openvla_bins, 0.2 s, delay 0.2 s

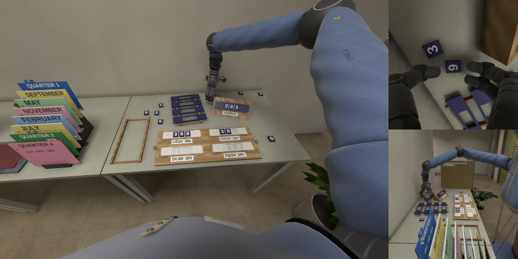R 125 -243 958, 0 65 76, -34 71 -61, 47, tips 0 -36 158, 15 34 160, -15 34 160. Base. Head 1 50. Camera 606, 0 -64 -77

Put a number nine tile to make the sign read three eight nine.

128 128 128 128 128 128 79 128 128 128 128 128 128 128 128 128 128 128 128 128 128
